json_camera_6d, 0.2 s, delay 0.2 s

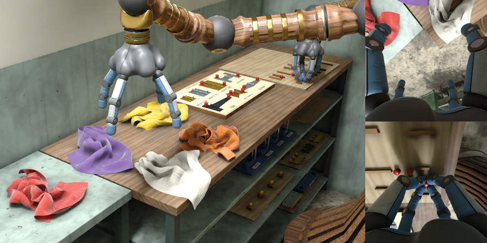R 545 -198 2130, -3 90 43, 14 43 -89, 11, tips 0 -15 180, 16 0 179, 0 16 180, -16 0 180. L -110 -24 1184, -2 90 43, 49 -36 79, 195, tips 0 110 179, 110 0 179, 0 -110 179, -110 0 179. Base. Camera 746, 2 -90 -43
{"right": {"position": [0.545, -0.198, 2.130], "rotation": [0.989, -0.036, 0.140, 0.142, 0.430, -0.892], "gripper": 0.011, "thumb": [0.000, -0.015, 0.180], "index": [0.016, 0.000, 0.179], "middle": [0.000, 0.016, 0.180], "ring": [-0.016, 0.000, 0.180]}, "left": {"position": [-0.110, -0.024, 1.184], "rotation": [-0.872, -0.226, 0.434, 0.489, -0.362, 0.794], "gripper": 0.195, "thumb": [0.000, 0.110, 0.179], "index": [0.110, 0.000, 0.179], "middle": [0.000, -0.110, 0.179], "ring": [-0.110, 0.000, 0.179]}, "base": [0.000, 0.000, 0.000]}

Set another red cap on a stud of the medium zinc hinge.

{"right": {"position": [0.545, -0.197, 2.131], "rotation": [0.990, -0.037, 0.140, 0.142, 0.430, -0.891], "gripper": 0.000, "thumb": [0.000, 0.008, 0.164], "index": [-0.017, 0.000, 0.156], "middle": [0.000, -0.017, 0.156], "ring": [0.017, 0.000, 0.156]}, "left": {"position": [-0.110, -0.024, 1.184], "rotation": [-0.872, -0.227, 0.434, 0.489, -0.362, 0.794], "gripper": 0.195, "thumb": [0.000, 0.110, 0.179], "index": [0.110, 0.000, 0.179], "middle": [0.000, -0.110, 0.179], "ring": [-0.110, 0.000, 0.179]}, "base": [0.000, 0.000, 0.000]}
